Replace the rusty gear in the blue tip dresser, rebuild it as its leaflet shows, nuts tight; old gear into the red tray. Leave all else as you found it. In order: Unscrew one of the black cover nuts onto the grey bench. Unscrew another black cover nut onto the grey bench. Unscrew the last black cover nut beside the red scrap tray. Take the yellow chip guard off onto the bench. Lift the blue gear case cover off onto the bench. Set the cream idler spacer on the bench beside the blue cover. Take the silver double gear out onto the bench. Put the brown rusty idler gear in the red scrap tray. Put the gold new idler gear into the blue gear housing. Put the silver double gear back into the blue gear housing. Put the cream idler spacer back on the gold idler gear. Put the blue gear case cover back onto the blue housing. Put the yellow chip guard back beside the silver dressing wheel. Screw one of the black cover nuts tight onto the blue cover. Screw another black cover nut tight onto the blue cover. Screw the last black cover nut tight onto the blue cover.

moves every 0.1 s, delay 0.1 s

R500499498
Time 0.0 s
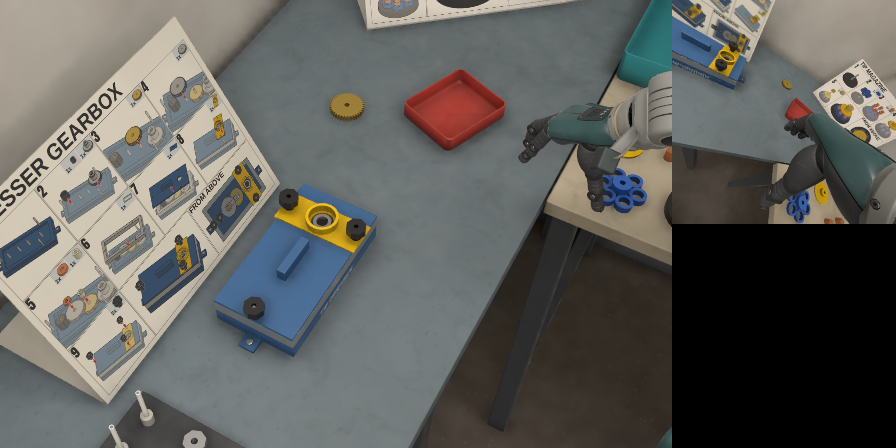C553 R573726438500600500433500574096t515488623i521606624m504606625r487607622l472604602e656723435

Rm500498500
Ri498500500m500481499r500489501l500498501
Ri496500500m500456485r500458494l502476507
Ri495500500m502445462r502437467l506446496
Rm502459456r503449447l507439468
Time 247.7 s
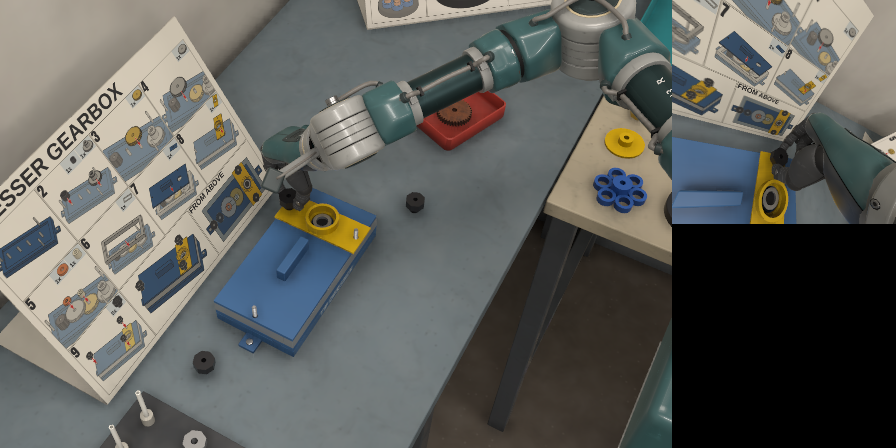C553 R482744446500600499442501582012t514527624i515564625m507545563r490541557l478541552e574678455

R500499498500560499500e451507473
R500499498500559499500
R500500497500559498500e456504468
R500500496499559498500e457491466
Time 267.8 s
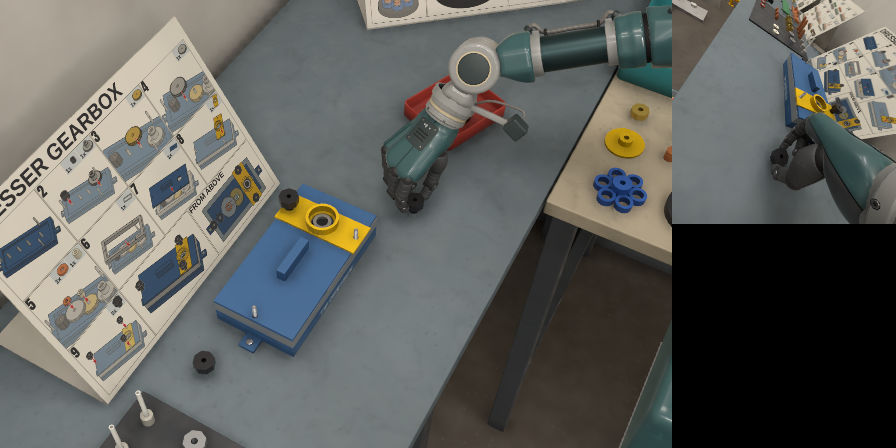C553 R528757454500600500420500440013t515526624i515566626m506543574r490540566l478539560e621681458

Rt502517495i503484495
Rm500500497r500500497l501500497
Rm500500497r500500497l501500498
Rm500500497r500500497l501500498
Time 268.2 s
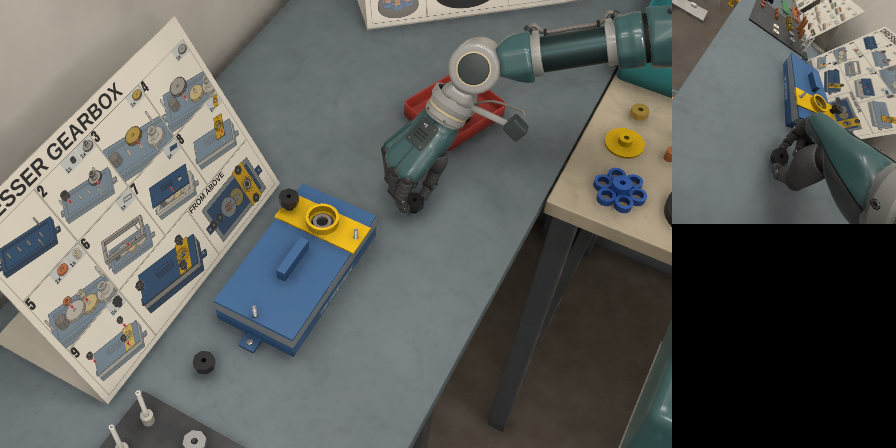C553 R528757454500600500420500440011t515528624i516564625m507543571r490540563l479539557e621681458

Rm500500497r500500497l500500498
hold
R500496498m500500497r500501497l500500498
R500492498
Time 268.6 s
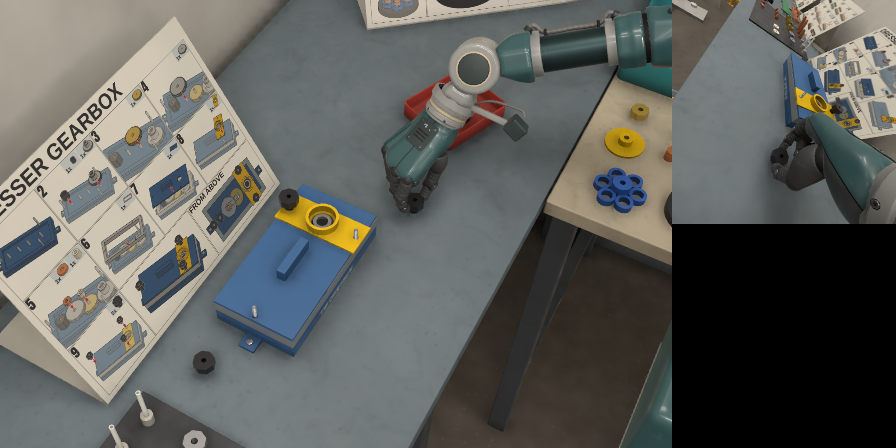C553 R528757454500600500420500440011t515528624i516564625m507543567r490540560l479539554e621681458

R501481499
R501468499m500501498r499501498l500501499e505488500
R500458498500498500500e504487500
R499455497500495500500
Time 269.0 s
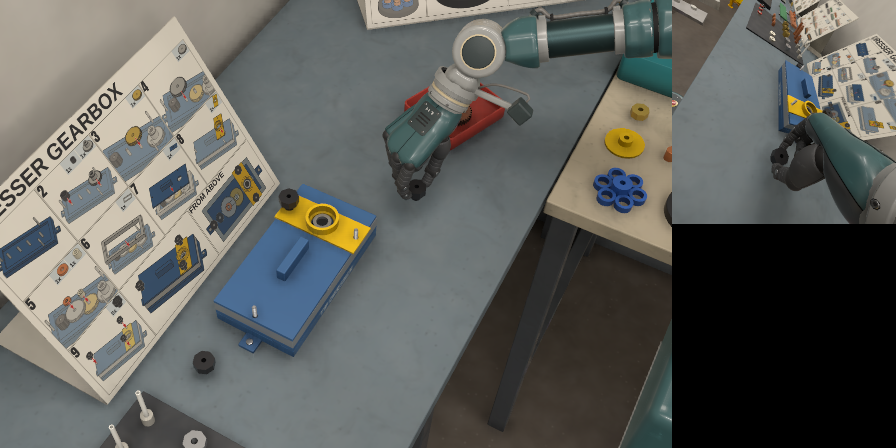C553 R528747454500600500420500440011t515528624i516564625m507544564r490541557l479540552e623679457

R496462493500485499500m500501499r500502499l500501499
R490473489501470499500
R485486485500458500500
R483495482500450500500
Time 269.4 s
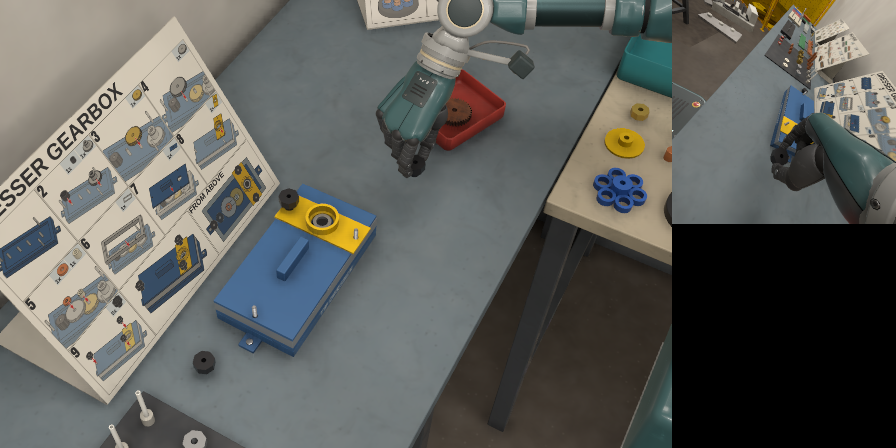C553 R525733451500600501443501418012t515528624i516564625m507545563r490543556l478541551e618676459

R483499481500447500500e436503501
R483499480500446500500e435501496
R483499480500446500500e437502491
R483500480500447499500e439502486
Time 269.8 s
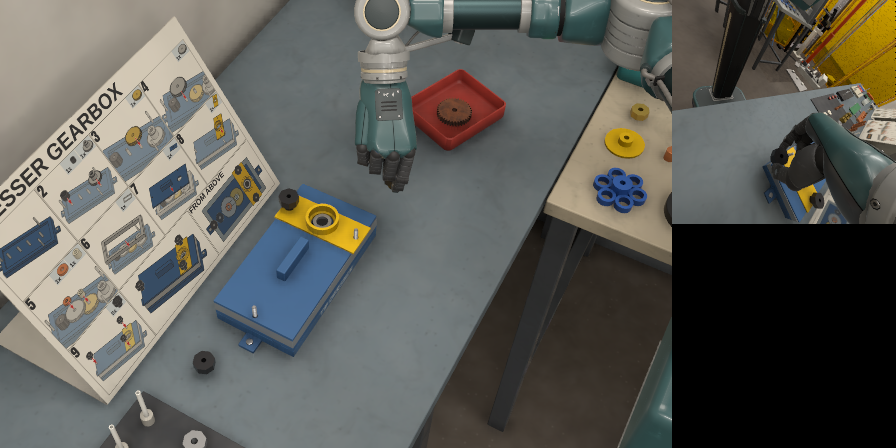C553 R518732444499600500517500401012t515528624i516564625m507545563r490543556l478541551e593677459

R483500481501447499500e442495484
R482501480501447500500e446480481
R484500482501451500500
R486499485500457500500
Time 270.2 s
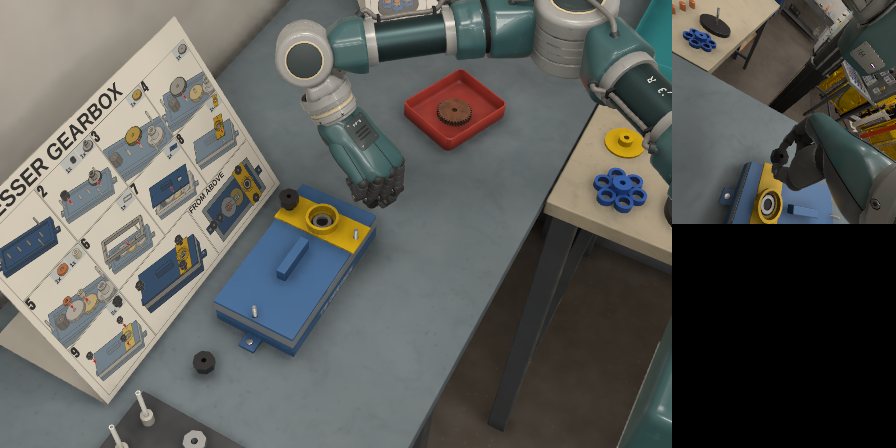C553 R510732436499600500581501442012t515528624i516564625m507545563r490543556l478541551e569674453

R490506488500466499500
R493510491501476500500
R496510494501485500500
hold
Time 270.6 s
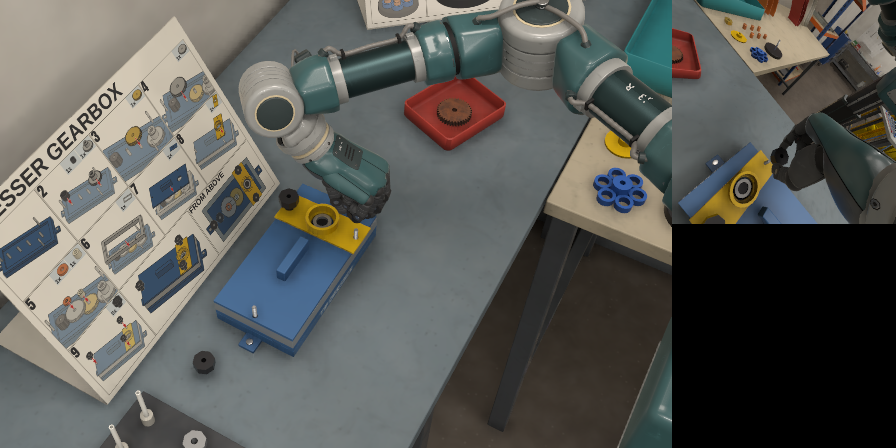C553 R506735432500600500599500483012t515528624i516564625m507545563r490543556l478541551e558673447

R500500498
hold
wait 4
R501500498
R500503499500500499500e497500498
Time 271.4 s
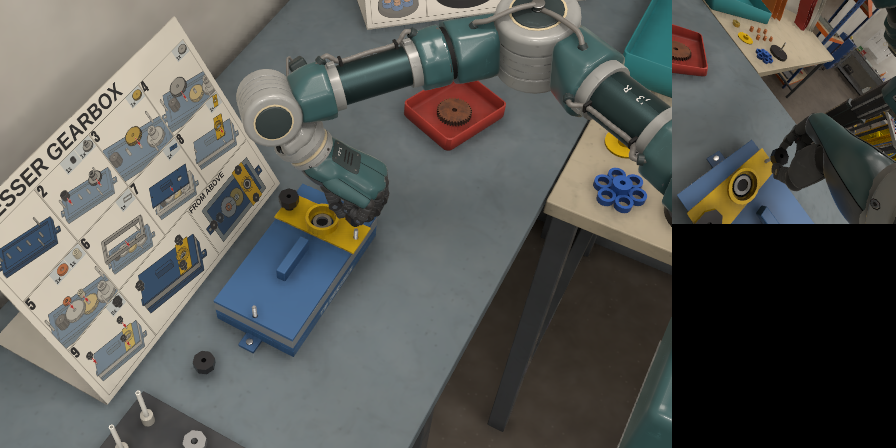C553 R506736432500600500599500486012t515528624i516564625m507545563r490543556l478541551e557674447

R500505499e495496497
R500505499500500499500e495495497
R501505499499500499500e497497498
R501506498t503515496l500501500e496499498
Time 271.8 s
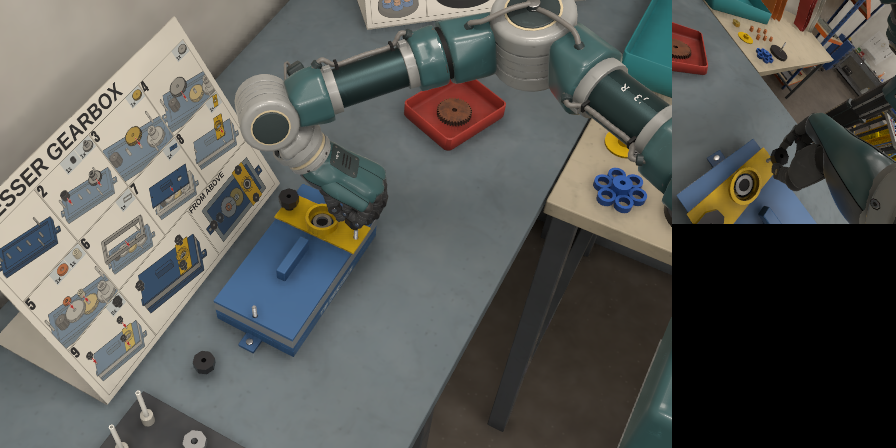C553 R506738432501600499599499486012t515528624i516564625m507545563r490543556l478541551e556672446

R501505499e496499499
R500504499e496498498
R500505498e496499498
R500505498e496502498
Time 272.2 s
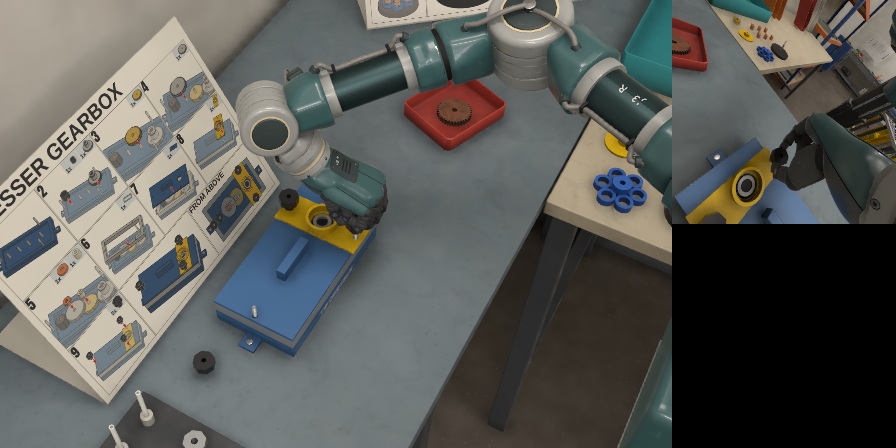C553 R506741432502600499599498486011t517528624i516565625m507545563r490543556l478542551e555672445

R501505499e497503499
R501505499
R500503498
hold
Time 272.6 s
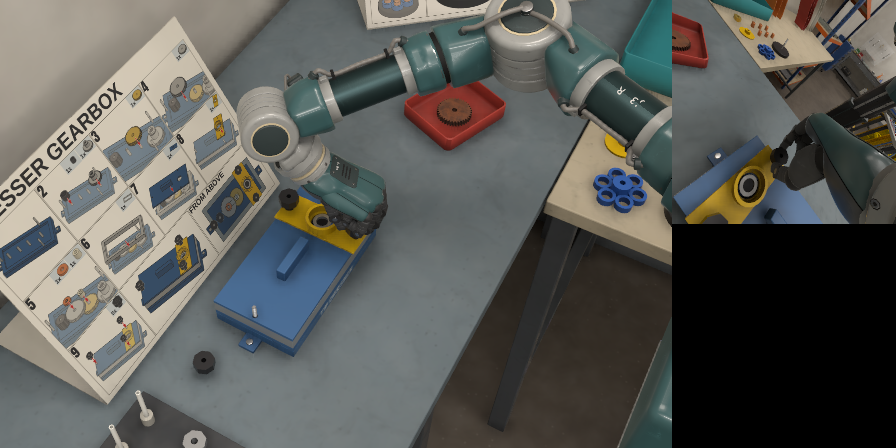C553 R506743432502600499599498486011t517528624i516565625m507545563r490543556l478542551e555672445

hold
R500500499500511500500
R500500499500524500500
R501500499501540500500t500514496i502484495e515507509
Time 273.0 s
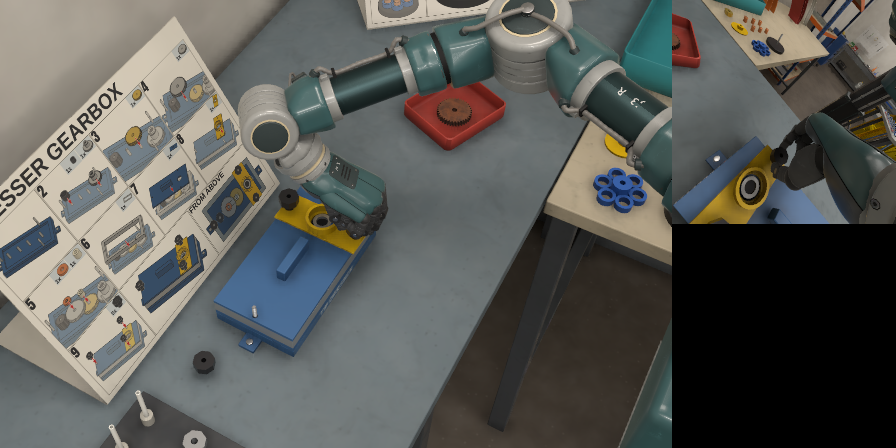C553 R506744432502600499597498475011t517529624i516565625m507545563r490543556l478542551e555673445

R501500499501553501500
R501499499501558501500e532503518
R501499499500559501500
R500500498501560500500e545499519
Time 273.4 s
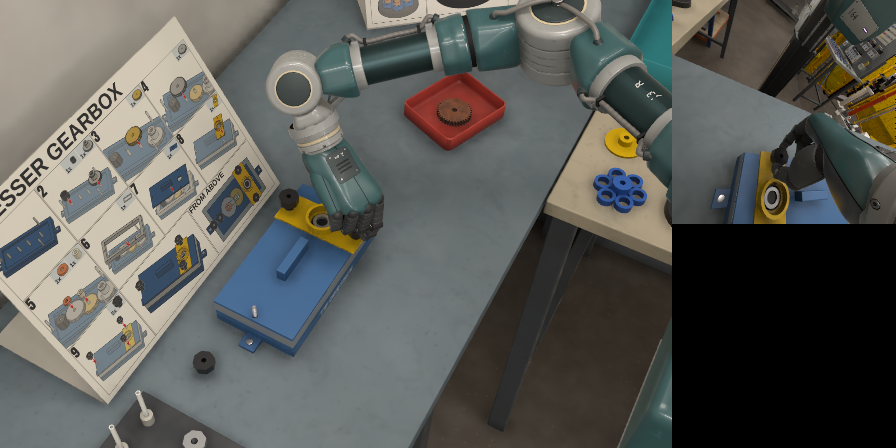C553 R506743432500600500553500415011t515528624i516565625m507545563r490543556l478542551e565675451

R500499498501560500500
R501499498500559501500
R501500499500558501500
R501500499500553501500e541490507
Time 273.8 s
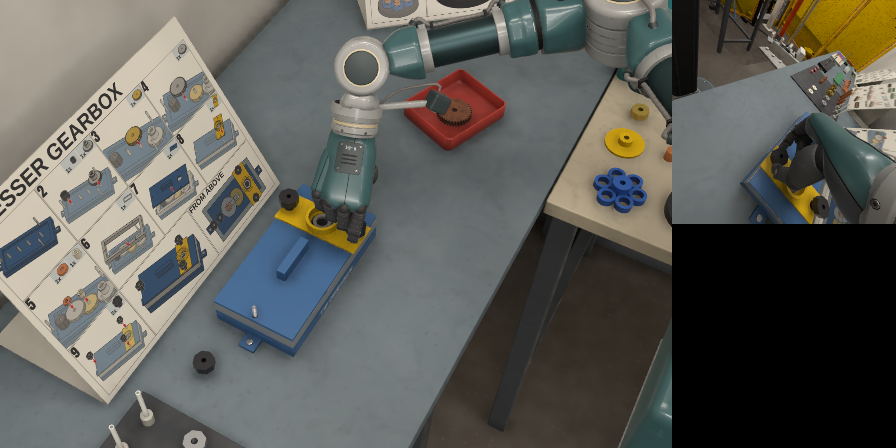C553 R506744432500600500468501405012t515528624i516564625m507545563r490543556l478542551e586675458

R500500499500547501500
R500500499501542500500t503515496e522481501
R500500499501536500500
R500500499500531500500
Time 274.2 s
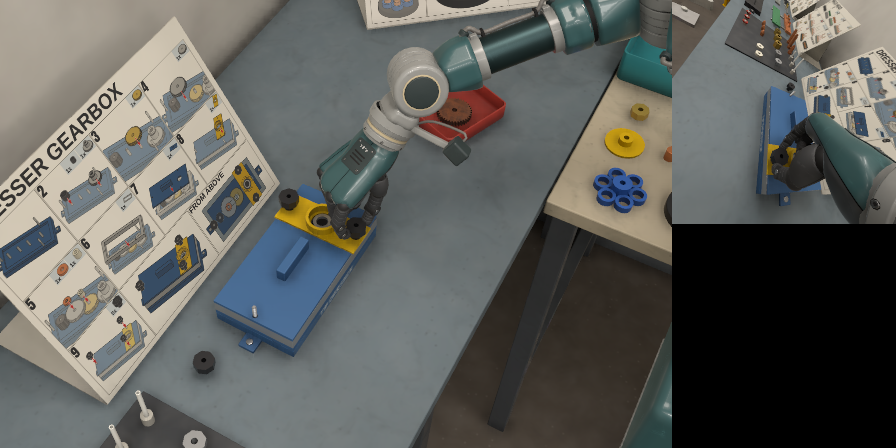C553 R506744432501600501416501446012t515528624i516564625m507545563r490543556l478542551e599669460

R501500498500529500500
R501501498500530500500e507506500
R501500499500533500500
R501500499501535500500
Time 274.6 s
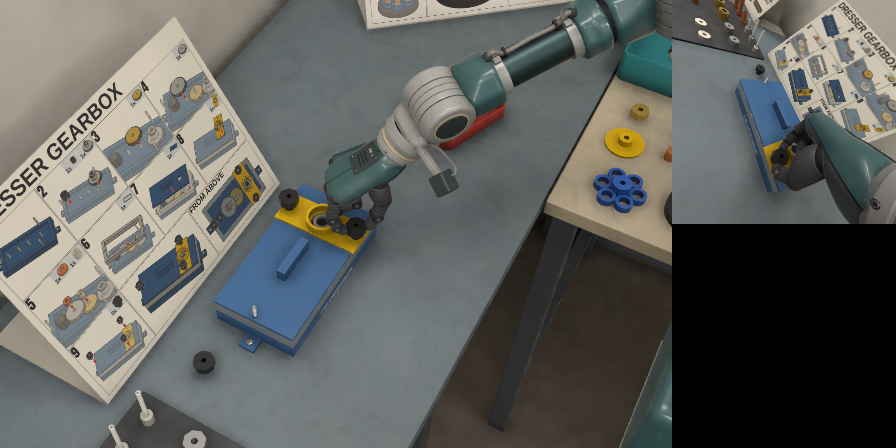C553 R506744432500600500401500487012t515528624i516564625m507545563r490543556l478542551e603666460

R500500499501536500500
R500500499500541501500
R500500499500547500500
R500500499500553500500
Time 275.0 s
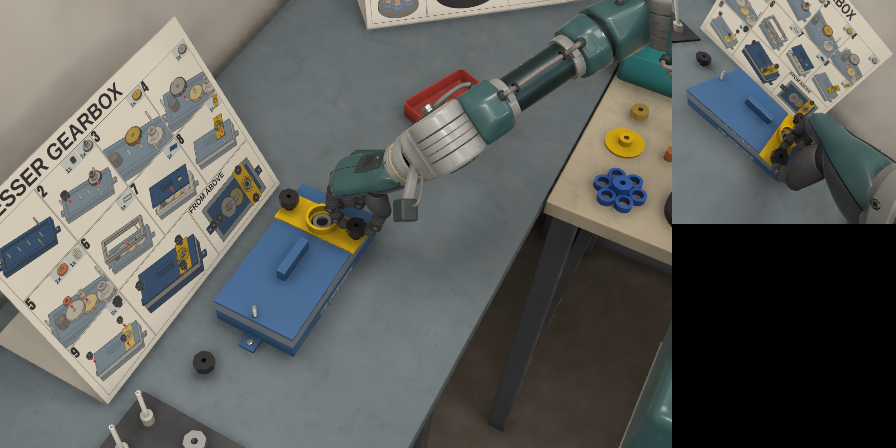C553 R506744432500600499409500542012t515528624i516564625m507545563r490543556l478542551e600670460

R500500499500557500500
R500500498501560499500e445510488
R500500498501560499500
R500500498500560499500t504516495e451508482
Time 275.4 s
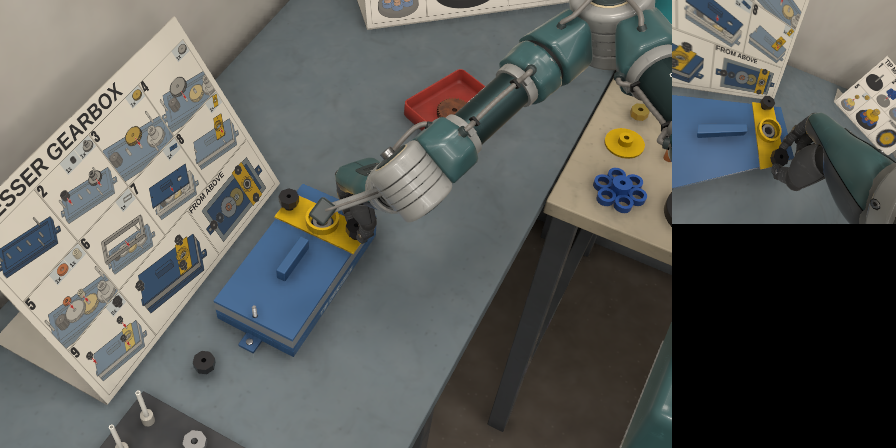C553 R506744432499600499470501596012t514528624i516564625m507545563r490543556l478542551e581674457

R501500497499560499500e453490480
R500500497499560498500
R500500497500560498500
R500500497499549498500
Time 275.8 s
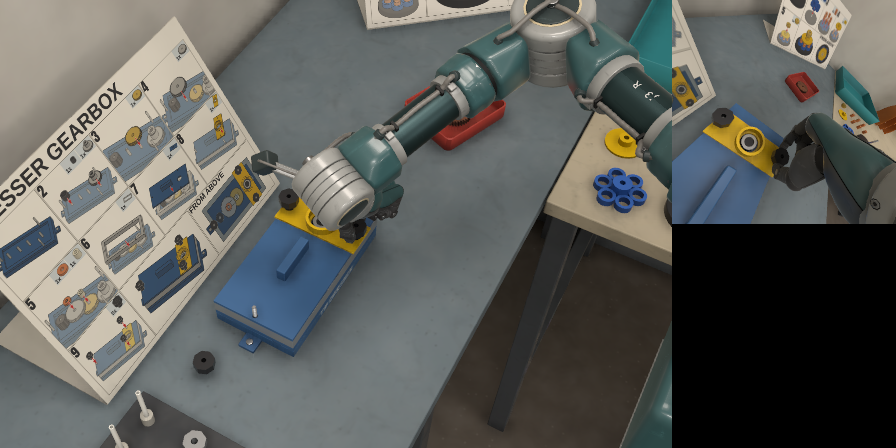C553 R506744432499600500555501584011t514528624i516565625m507545563r490543556l478542551e563674450

R500500497499526499500
hold
hold
hold
